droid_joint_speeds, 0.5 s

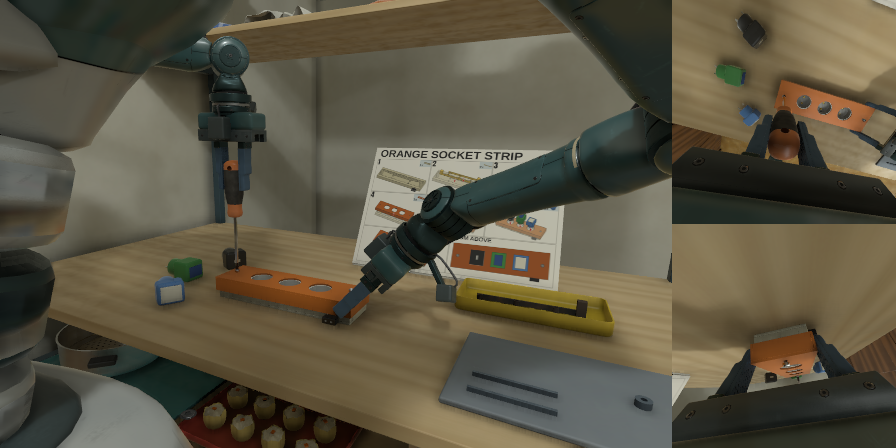R joints 54 47 -86 88 103 -36 -57, 467 -118 30, 14 66 -74, -98 21 0, 78. L joints 90 27 -95 85 90 -85 -130, 514 114 206, 2 1 -100, -14 -99 -1, 33. Torso joints 463. Base. Camera -140 -244 281, 95 25 -20, 25 -97 1

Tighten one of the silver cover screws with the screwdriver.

[0.00, 0.00, 0.00, 0.00, 0.00, 0.00, 0.00, 0.38, 0.01, 0.00, 0.02, -0.01, 0.02, -0.02, -0.03, 1.00, 0.000, 0.000, 0.000, 0.000]
